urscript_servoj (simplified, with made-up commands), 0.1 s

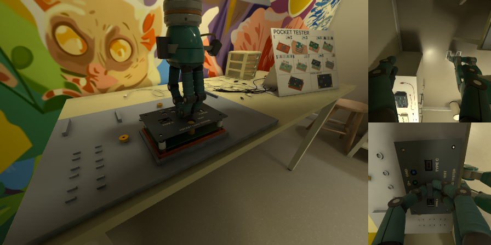R joints 105 73 -84 129 -93 76 79, 401 -181 82, 1 0 -100, -100 -1 -1, 7, tips 0 -12 145, 12 12 146, -12 12 146. L joints 67 131 -28 95 -55 105 -85, 338 506 386, 0 0 -100, 0 -100 0, 126, tips 0 75 145, 12 -74 147, -12 -74 147. Torso joints 396. Base. Head -31 31. Camera 174 -47 204, 73 -44 -51, -52 -86 0
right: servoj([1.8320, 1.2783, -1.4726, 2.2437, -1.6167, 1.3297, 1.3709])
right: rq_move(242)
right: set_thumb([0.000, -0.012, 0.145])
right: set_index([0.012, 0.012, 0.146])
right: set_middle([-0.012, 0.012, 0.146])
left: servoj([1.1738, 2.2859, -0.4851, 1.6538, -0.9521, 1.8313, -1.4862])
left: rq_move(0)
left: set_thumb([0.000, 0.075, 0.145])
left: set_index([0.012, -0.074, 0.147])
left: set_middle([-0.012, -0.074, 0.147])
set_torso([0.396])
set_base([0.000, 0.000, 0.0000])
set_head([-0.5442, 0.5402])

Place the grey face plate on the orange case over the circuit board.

right: servoj([1.8256, 1.2749, -1.4753, 2.2427, -1.6259, 1.3258, 1.3734])
right: rq_move(255)
right: set_thumb([0.000, 0.004, 0.138])
right: set_index([0.012, 0.001, 0.142])
right: set_middle([-0.012, 0.000, 0.142])
set_head([-0.5418, 0.5398])
